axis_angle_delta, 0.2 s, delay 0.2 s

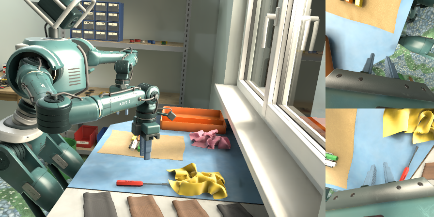R 435 -259 800, 1 3 -100, 52 -85 -2, 22. L 273 168 808, 1 0 -100, -100 0 -1, 31. Base. Camera 541 -1229 1242, -6 96 -28, 100 7 6

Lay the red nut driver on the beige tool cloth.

right position: 1.4 -6.5 0.0; rotation: -0.06 0.02 -1.00 15.1; gripper: 2.5
base: 0.0 0.0 0.0
